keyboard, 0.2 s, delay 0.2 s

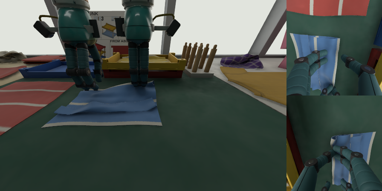R -10 102 244, 0 100 0, 1 0 -100, 0, tips 0 -5 146, 12 5 147, -12 6 147. L -134 105 244, 0 100 0, 0 0 100, 34, tips 0 26 146, 12 -25 147, -12 -25 147. Base. Head 0 32. Camera 143, 0 53 85, 100 0 0

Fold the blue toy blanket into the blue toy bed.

R> a1 r8 s1 L> d1 r5 s1 x1
